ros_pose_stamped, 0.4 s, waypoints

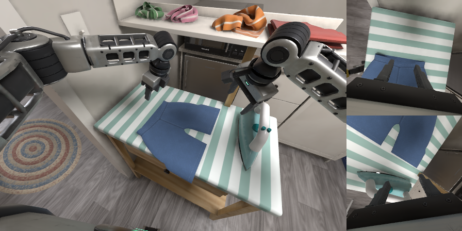R 474 -157 1057, 30 1 -95, 85 46 27, 76. L 528 162 1010, 12 32 -94, 93 -36 0, 54. Base. Head 9 49. Camera 117 12 1354, 65 10 -75, 15 -99 0
right_pose: {position: {x: 0.4739, y: -0.1569, z: 1.0567}, orientation: {x: 0.514, y: 0.844, z: 0.085, w: 0.128}}
right_gripper: {position: 0.0760}
left_pose: {position: {x: 0.5275, y: 0.1621, z: 1.0096}, orientation: {x: -0.813, y: -0.555, z: -0.144, w: 0.100}}
left_gripper: {position: 0.0540}
base: {forward: 0.0000, left: 0.0000, turn_left: 0.000}
head: {pan: 0.149, tilt: 0.850}

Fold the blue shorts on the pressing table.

right_pose: {position: {x: 0.4758, y: -0.1289, z: 1.0481}, orientation: {x: 0.637, y: 0.760, z: 0.106, w: 0.073}}
right_gripper: {position: 0.0700}
left_pose: {position: {x: 0.5403, y: 0.1547, z: 0.9934}, orientation: {x: -0.837, y: -0.522, z: -0.141, w: 0.092}}
left_gripper: {position: 0.0510}
base: {forward: 0.0000, left: -0.0001, turn_left: 0.000}
head: {pan: 0.149, tilt: 0.849}
